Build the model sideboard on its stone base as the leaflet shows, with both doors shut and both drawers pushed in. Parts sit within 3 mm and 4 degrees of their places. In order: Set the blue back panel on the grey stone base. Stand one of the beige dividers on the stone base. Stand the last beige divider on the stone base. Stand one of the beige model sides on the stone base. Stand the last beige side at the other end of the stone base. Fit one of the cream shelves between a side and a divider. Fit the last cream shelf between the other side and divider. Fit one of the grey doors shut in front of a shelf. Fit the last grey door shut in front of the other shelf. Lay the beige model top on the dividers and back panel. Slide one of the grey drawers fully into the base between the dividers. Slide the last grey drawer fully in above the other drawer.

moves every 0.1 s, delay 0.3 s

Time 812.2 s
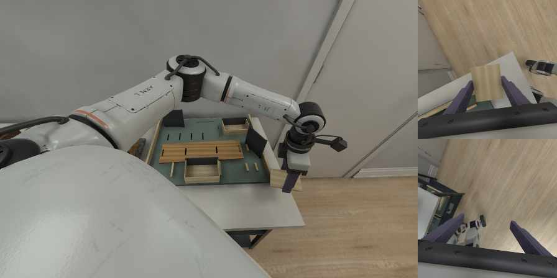C545 R614564211500600500537500407128e606528144 L568622319514599496472500404075e487538337 E543545

hold
hold
hold
L496489501
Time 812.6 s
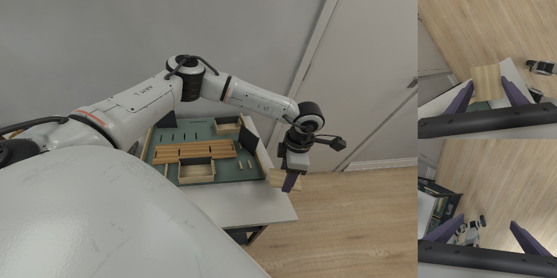C545 R614564212500600500537500407128e607528144 L568622319515599496472500404075e487538337 E543545

L488478503
L473478507500498502500
L458484510500497504500
L447488511501497504500
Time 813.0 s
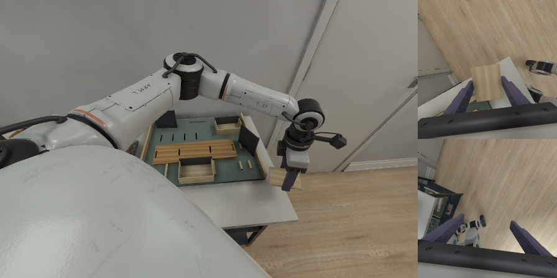C545 R614564212500600500537500407128e607528144 L566617320515599496472500404075e483535338 E543545

L441491512501496504500
L440492513500496505500
L440493513500497506500
L440493512500497505500e449494499
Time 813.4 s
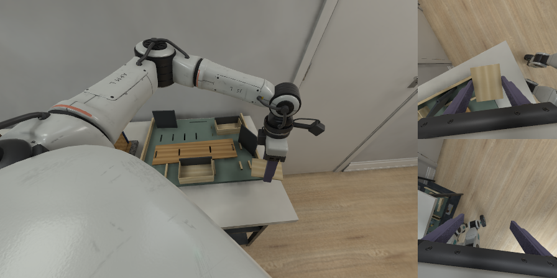C545 R614564212500600500537500407128e607528144 L544611325511599499478501403075e465531343 E543545

L439493512500496505500e447495495
L439492512500496505500e447499491
L440492513500497505500
L440493513501497505500
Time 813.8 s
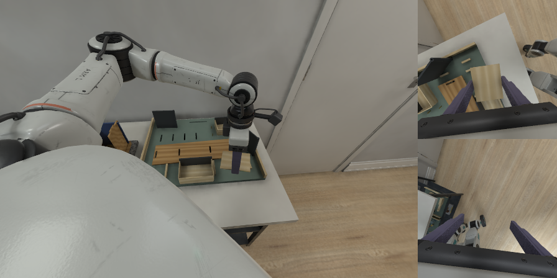C545 R614564212500600500537500407128e607528144 L517607331505600499483500401075e441529343 E543545

L439493513501496505500
L439492513500496505500
L440492512500497505500
L440492512500497505500
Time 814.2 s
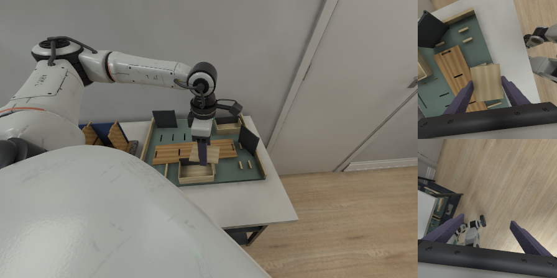C545 R614564212500600500537500407128e607528144 L491604336499600500489500401075e416532335 E543545

L439492513500496506500
L439493513500496506500
L439492513500496505500e472516465
L439492513500496505500e476517466
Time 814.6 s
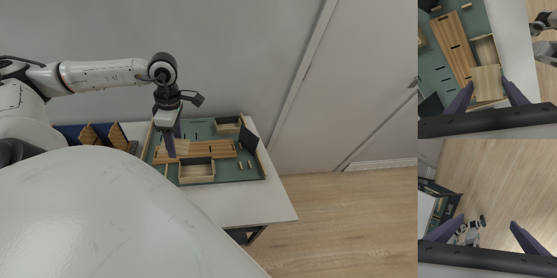C545 R614564212500600500537500407128e607528144 L464600341493600500494500400075e397538321 E543545

L440493513500497505500e482508470
L440493513500497505500e482493470
L439492512500496505500e484483471
L439491512500496505500e487478474
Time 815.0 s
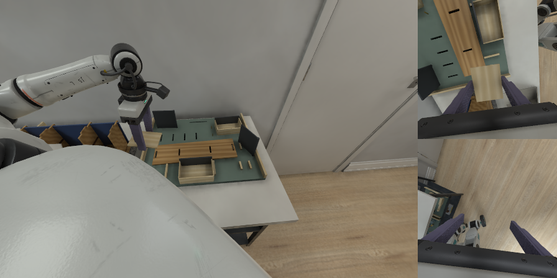C545 R614564212500600500537500407128e607528144 L438597347487599499500499400075e386544305 E543545

Re499497499 L439491513500497505500e491471476
L442492513501497505500e494470480
L448492512501497505500
L461494509501498504500
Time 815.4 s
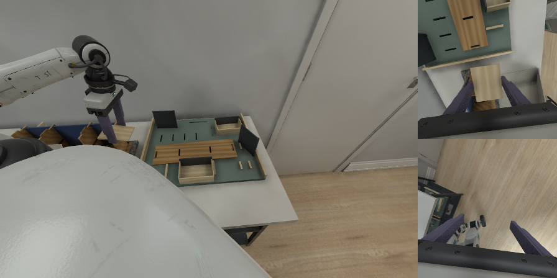C545 R614564212500600500537500407128e606528144 L411594352481598498505499400075e380535293 E543545

L474496506
L486498503500499501500
hold
L500500500500500501500
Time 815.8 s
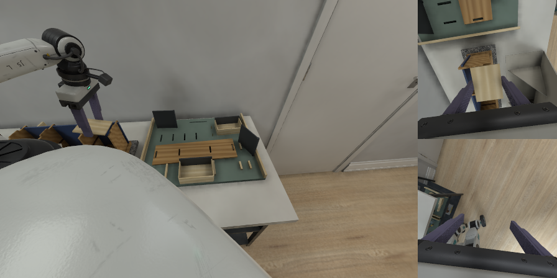C545 R614564212500600500537500407128e606528144 L393591356477597498508500400075e379530289 E543545

hold
L501501500
L501508500
L500516500
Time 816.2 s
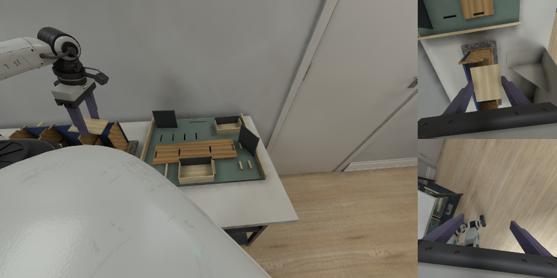C545 R614564212500600500537500407128e606528144 L392591356476597498509500400075e379529289 E543545

L500520500
L500520500
L500520500
L501520500500500498500
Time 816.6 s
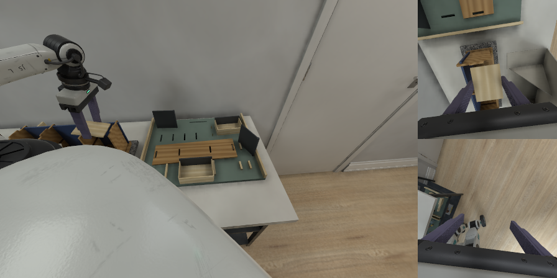C545 R614564212500600500537500407128e606528144 L392597356476597497509500400075e379529289 E543545

L501518500501500494500e498506495
L501516501502500490500e497507491
L500515500502500489500e497506490
L501515500501500489500e497508491
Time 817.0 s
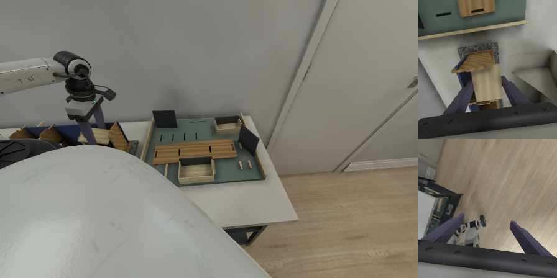C545 R614564212500600500537500407128e606528144 L392606356479598498509500400075e378530288 E543545

L501514501501500490500
L500514500501500492500
L500512499501500495500
L501508500
